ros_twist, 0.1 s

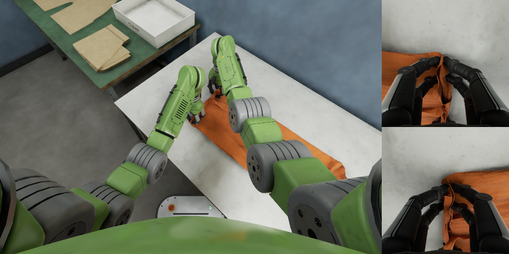R 647 -131 18, -3 -4 -100, -65 -76 4, 0, tips 18 -1 146, 18 15 147, -18 14 146, -18 -3 147. L 501 -11 18, -3 -4 -100, 65 76 -5, 0, tips 18 1 147, 18 -15 146, -18 -12 147, -18 6 147. Base. Head 0 63. Camera 96 0 722, 45 0 -89, 0 -100 0

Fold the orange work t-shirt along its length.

right_twist: {linear: {x: -0.011, y: -0.011, z: 0.058}, angular: {x: 0.06, y: -0.10, z: 0.00}}
right_gripper: {position: 0.000}
right_thumb: {thumb_x: 0.000, thumb_y: 0.000, thumb_z: 0.000}
right_index: {index_x: 0.000, index_y: 0.000, index_z: 0.000}
right_middle: {middle_x: 0.000, middle_y: 0.000, middle_z: 0.000}
right_ring: {ring_x: 0.000, ring_y: 0.000, ring_z: 0.000}
left_twist: {linear: {x: -0.017, y: -0.018, z: 0.057}, angular: {x: 0.05, y: -0.08, z: 0.00}}
left_gripper: {position: 0.000}
left_thumb: {thumb_x: 0.000, thumb_y: 0.000, thumb_z: 0.000}
left_index: {index_x: 0.000, index_y: 0.000, index_z: 0.000}
left_middle: {middle_x: 0.000, middle_y: 0.000, middle_z: 0.000}
left_ring: {ring_x: 0.000, ring_y: 0.000, ring_z: 0.000}
cmd_vel: {linear: {x: 0.000, y: 0.000}, angular: {z: 0.00}}
head: {pan: 0.00, tilt: 0.00}
